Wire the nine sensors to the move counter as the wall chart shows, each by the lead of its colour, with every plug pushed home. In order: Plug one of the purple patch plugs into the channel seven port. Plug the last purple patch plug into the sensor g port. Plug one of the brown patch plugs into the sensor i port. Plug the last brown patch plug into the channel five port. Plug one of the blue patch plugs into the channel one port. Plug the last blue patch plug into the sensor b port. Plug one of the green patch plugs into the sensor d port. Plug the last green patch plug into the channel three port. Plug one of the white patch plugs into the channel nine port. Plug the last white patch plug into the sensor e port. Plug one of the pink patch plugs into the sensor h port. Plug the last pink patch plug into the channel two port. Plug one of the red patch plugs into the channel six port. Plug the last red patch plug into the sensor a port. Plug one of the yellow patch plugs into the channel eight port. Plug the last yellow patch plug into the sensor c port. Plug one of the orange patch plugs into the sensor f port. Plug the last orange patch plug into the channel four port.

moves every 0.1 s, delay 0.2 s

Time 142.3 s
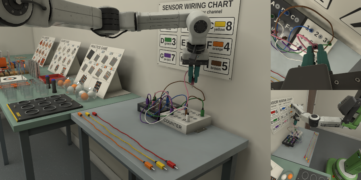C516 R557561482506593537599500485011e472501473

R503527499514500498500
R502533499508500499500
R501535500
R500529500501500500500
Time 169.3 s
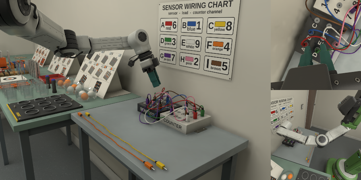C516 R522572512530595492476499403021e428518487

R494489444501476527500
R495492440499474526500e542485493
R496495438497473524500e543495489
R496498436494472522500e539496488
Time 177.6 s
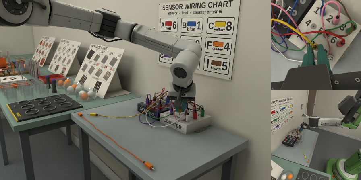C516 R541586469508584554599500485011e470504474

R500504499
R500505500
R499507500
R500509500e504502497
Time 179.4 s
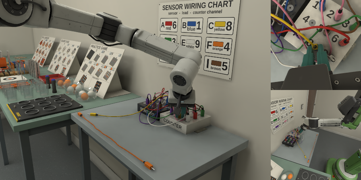C516 R541591469508584554599500485011e470506473

hold
hold
R499496498
R498487496
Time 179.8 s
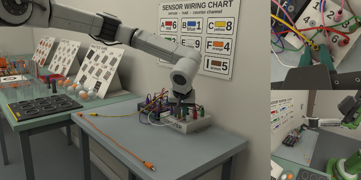C516 R541591469508584554599500485021e470506473

R494474496499502500500
R486461497496504501500e481473517
R477459501490510503500e467469524
R471465506483517505500
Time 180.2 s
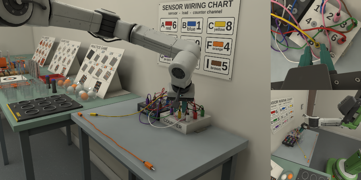C516 R537578467510586550598500480021e466500477

R465474512479522507500e436495529
R460480516477524509500e432517523
R455487519478525512500e439524515
R451492522479525514500
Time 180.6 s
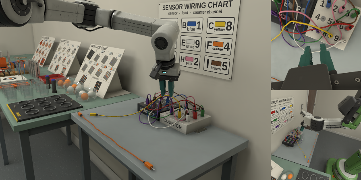C516 R522568473510598519587501450021e442496488

R447497523480525516500
R444501524482524517500
R443506525484524518500
R442510525485524520500
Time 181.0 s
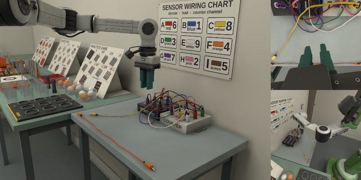C516 R499567483489599492563501422021e425501491

R442513523487524522500
R442516522490524523500
R444519521492525524500
R447522520494525525500
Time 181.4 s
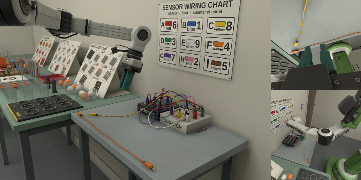C516 R475573492455588485532500405021e422501491

R453524517496525525500e519499499
R458527515498524525500e526499497
R465528513500522522500e527505496
R474528509502518518500e522514494
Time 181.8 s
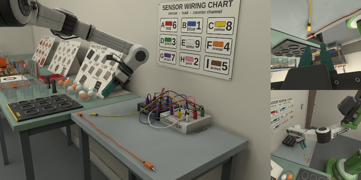C516 R456583499425566502497500400021e428502491

R483527505502512512500e515518494
R491521503e509513496
R496514501
R499506500
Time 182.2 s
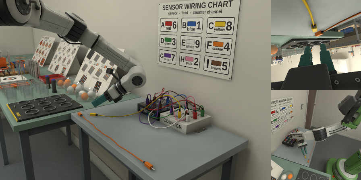C516 R449593502417554514483500401021e435508488

R500501500
hold
hold
R499505499500501500497
R498511497500502500500
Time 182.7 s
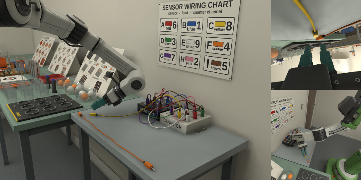C516 R449594502417554514483500401021e435509488

R499515497500502500507
R500514499
R500511500
R499507500
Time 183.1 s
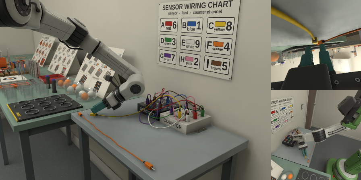C516 R449600501418554516481500402018e436512487

hold
R500501500
R500500500500500500482
hold
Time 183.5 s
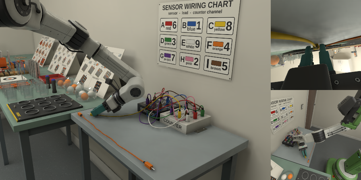C516 R449602501418554516481500402018e436514487

hold
hold
hold
hold
hold
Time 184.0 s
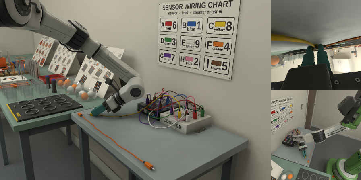C516 R449602501418554516481500402011e437514487

hold
R502491500500499499500
R505480500499498496500
R515467500498494488500
R527458500497490481500
R540456500498489478500
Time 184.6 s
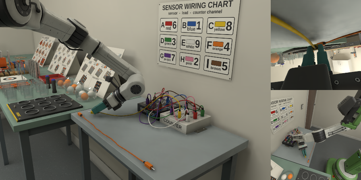C516 R452594501422561512485500401011e432508489

R550459500499489478500e488489503
R557464499499489478500e499497501
R560469499500490479500e507500499
R564473498501491480500
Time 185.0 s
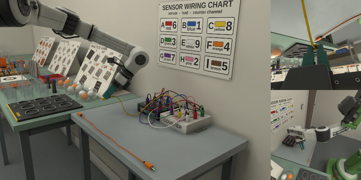C516 R472577501445583500501500400011e427501491

R565476497502490480500
R566479497503490480500e522495496
R568481496504490479500e524492496
R570483496505490478500e522496495
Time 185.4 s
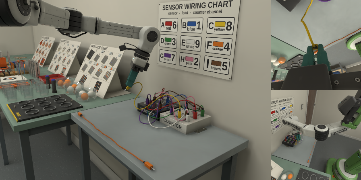C516 R496567500468595496514500401011e435500490

R569486496505489477500e520503495
R563489496506489477500e514508495
R553493496507490479500e510508496
R537497497505493487500e510504496
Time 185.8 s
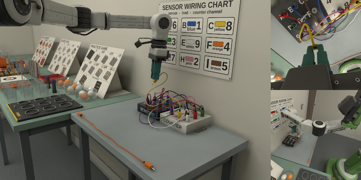C516 R525560498499600499529500404011e444500487

R522501498e511500496
R511501499e508499497
Re503499499
hold
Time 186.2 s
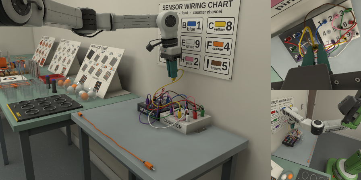C516 R539559497514599505537500407011e448500486

hold
hold
R503500503502500497500
R506500507503500493500
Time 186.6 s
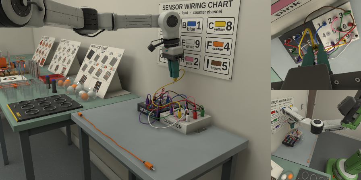C516 R539559497514599505537500407011e449500486

R507501509504500488500
R507504510506500485500
R505510508506500484500
R503515505506500484500
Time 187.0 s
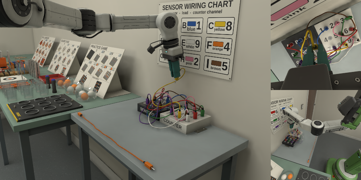C516 R541559500526596510537500407011e442504487

R500522503506500485500
R499527501505500487500
R499533500503500492500e486524495
R500535500e497518494
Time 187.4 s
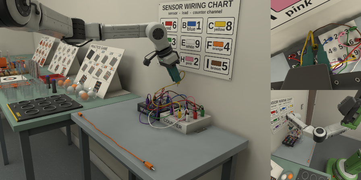C516 R542569502549585519536500407011e431515487

R500529500
R500521500
R499516500
R500515500
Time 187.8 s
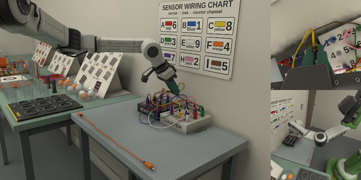C516 R543581502551584520537500407011e431522485

R500512500
R500509499
R500506499
R499503501
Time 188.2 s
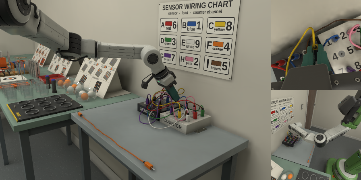C516 R543586502551584520537500407011e431525484

R497500505
R495499509
R495499509
R496500508
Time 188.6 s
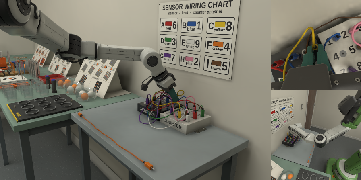C516 R542587504551584520537500407011e430525484

R497500505
hold
R500502500
R500505500
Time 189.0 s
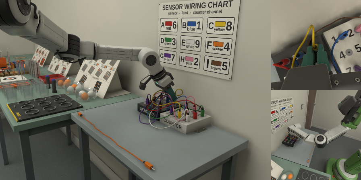C516 R540587506551584520537500407011e430525484

R500508500e501501500
R499511500
R499515500
R500518500
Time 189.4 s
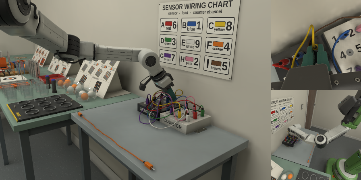C516 R540588506552583520536500407011e429526484

R500511500
R500506500
R500503500
R500499500
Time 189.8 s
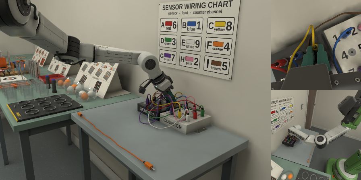C516 R540591506552583520536500407011e430527483

hold
R500498500
hold
hold
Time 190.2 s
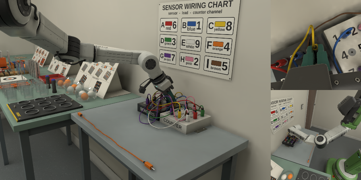C516 R540591506550584520537500407011e430527483

R500498500500500500514
R500498500500500500510
hold
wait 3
R498496499
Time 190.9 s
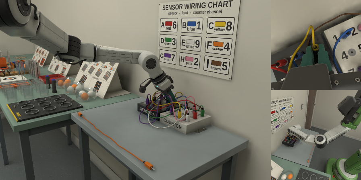C516 R540591507551584520537500407021e430526483

R495488498
R487476498500502500500
R476466497500506501500e472483509
R466465497500514502500e464481509
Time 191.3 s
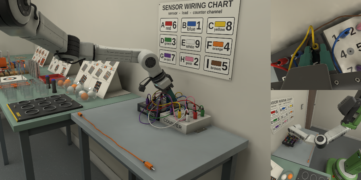C516 R539587506551584520536500407021e427525485

R460472497499525504500
R454481497499532508500
R448486498499533511500
R442492498501532513500
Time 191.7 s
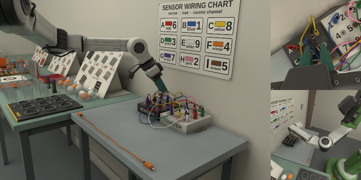C516 R524574505550586506511501401021e412518487

R437497498503531516500e475479503
R432501497505529519500e477472504
R429504498508527522500
R429508498512524523500
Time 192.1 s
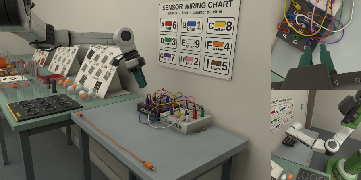C516 R495572504526596490461501408021e400510489

R431510497515521524500e478487497
R434512497517518525500e480498495
R438514497520516525500e486499496
R444515497522513525500e492499498
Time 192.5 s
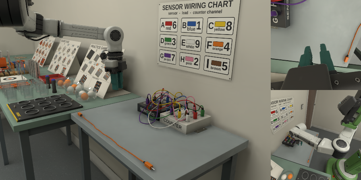C516 R466576503492599508435501424021e390504487

R450515498524510524500e501501500
R458516498526508523500e512506502
R465518497527506523500e531502508
R473519497525505521500e541503510
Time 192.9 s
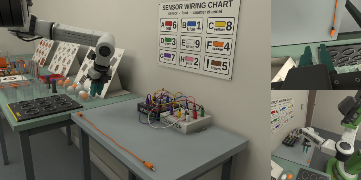C516 R447581502467586539424500435021e389504487

R479519499521503517500e537513506
R485519499514502511500e525518501
R492519499
R496513499
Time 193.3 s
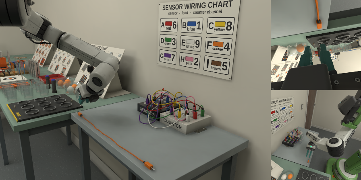C516 R436590502451558565420500440021e403509489

R499507499
hold
hold
R500499500
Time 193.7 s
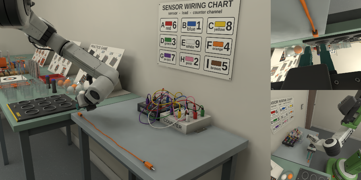C516 R435594501450555567420500440021e404511489

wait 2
R496506500500499500497
R493511501
R495514501500499500507
R498514500
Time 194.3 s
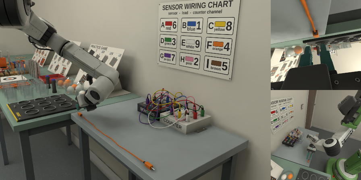C516 R434596501449555567420500440021e403512488

R500512499
R500507500
R500503500
hold
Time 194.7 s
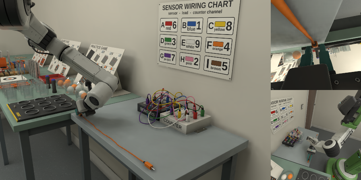C516 R433601502449555566421500439018e404516487

hold
R500500500500500500482
hold
hold
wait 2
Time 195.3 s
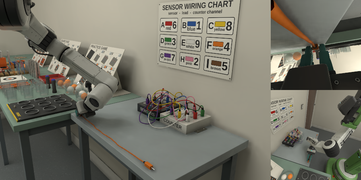C516 R433602502449555567421500439018e404516487

hold
hold
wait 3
R502490499499499499500
R506480499497497497500
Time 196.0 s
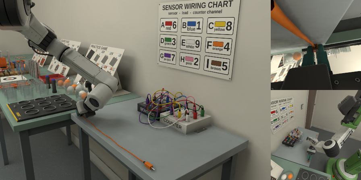C516 R433602502449555566421500439011e404516487

R517467500491492493500
R529458500486487488500e492470506
R543456498484485484500e500475505
R552460497485485483500e508488503
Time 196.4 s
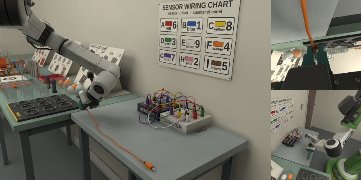C516 R440589501449567554428500431011e401507489

R559465496486486484500e520492504
R563469495488487484500e528495504
R566472495489487483500e531496503
R567475494490487482500e531496502
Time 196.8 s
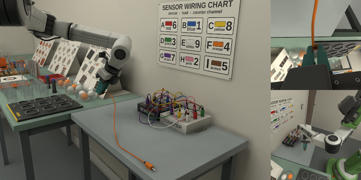C516 R464574500459587528444500417011e408503491

R569478494491487481500e533495501
R570481493491486481500e533500499
R571483493492485479500e531507497
R571486492493485477500e526511496
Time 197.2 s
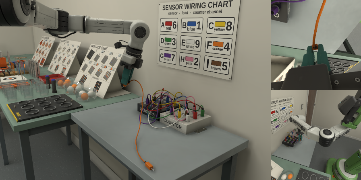C516 R493564497479597509461500408011e422501491

R564489493494485477500e518516495
R553493494495486478500e511523494
R537497496497491486500e510516495
R523500497
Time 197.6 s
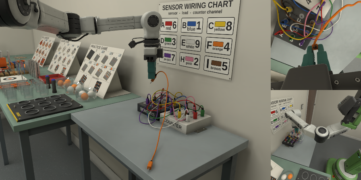C516 R521559494513599497483500401011e431508489

R511501499
R503500500
hold
hold
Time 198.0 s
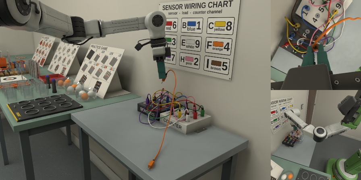C516 R526559493515599497484500401011e435509488

R500500500
hold
hold
R504499504500499496500
